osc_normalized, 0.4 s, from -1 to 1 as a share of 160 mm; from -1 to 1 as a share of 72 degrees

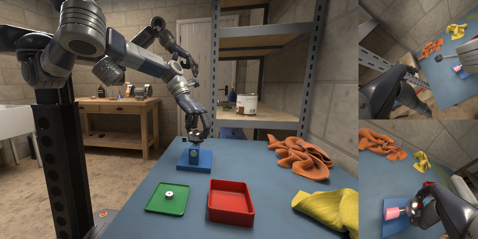R 584 -141 108, 0 0 -100, 79 -62 0, 50, tips 16 14 124, 24 80 125, 6 79 125, -10 41 58, -21 40 53. L 498 79 315, 0 0 -100, -100 0 0, 96, tips 15 12 123, 23 -106 124, 6 -106 125, -10 -40 66, -21 -39 60. Base. Camera 637 -707 279, -19 96 -21, 98 19 -1

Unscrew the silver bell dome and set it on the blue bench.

[-0.006, 0.001, -0.003, 0.002, 0.005, 0.597, 0.26, -0.008, -0.003, 0.006, 0.000, 0.000, 0.000, 0.000, 0.000, 0.000, 0.000, 0.004, -0.006, -0.002, 0.006, -0.008, 0.002, -0.004, -0.001, 0.000, 0.000, 0.000, -1.00, 0.000, 0.000, 0.000, 0.000, 0.000, 0.000, 0.000, 0.000, 0.000, 0.000, 0.000, 0.000, 0.000, 0.000, 0.000, 0.000, 0.000, 0.000]
